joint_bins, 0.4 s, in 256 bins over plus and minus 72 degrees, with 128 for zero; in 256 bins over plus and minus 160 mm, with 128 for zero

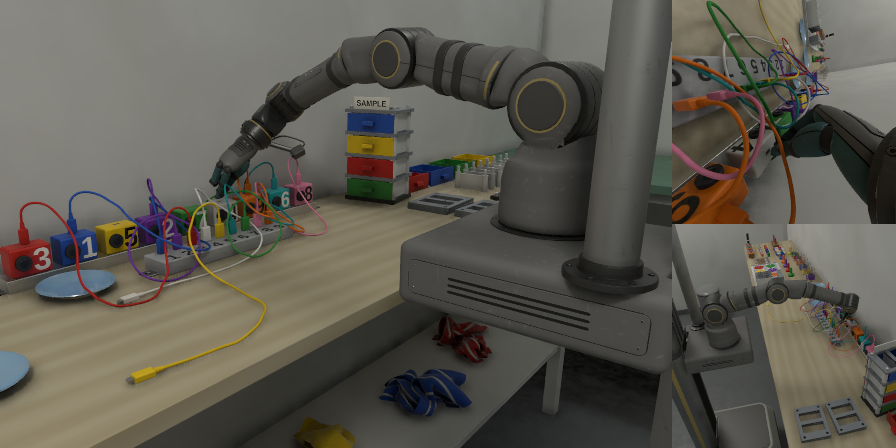R joints 6 70 -4 41 -126 -65 40, 678 45 83, 50 8 -86, -17 99 0, 0, tips 13 36 106, 14 45 106, 5 37 55. Torso joints 534. Base. Camera -204 768 326, 61 -75 -26, -77 -64 0

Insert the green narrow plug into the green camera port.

127 126 127 126 127 126 131 1 128 128 128 128 128 128 128 129 126 128 128 128 128
